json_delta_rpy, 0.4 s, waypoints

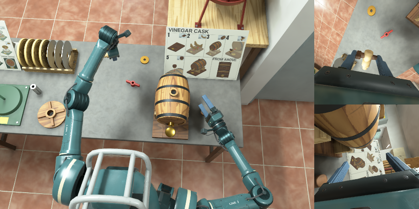R 576 -200 162, 71 71 -1, 0 1 100, 110. L 653 280 284, 19 14 -97, -81 -54 -24, 59. Base. Camera 57 -118 1377, 34 10 -93, 28 -96 0

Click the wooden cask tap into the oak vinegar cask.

{"right": {"position": {"x": 0.4, "y": 0.0, "z": -0.5}}, "left": {"position": {"x": 0.4, "y": -0.2, "z": -0.2}, "grip": 0.44}, "base": {"forward": -2.0, "left": 10.6, "turn_left": 0.0}}
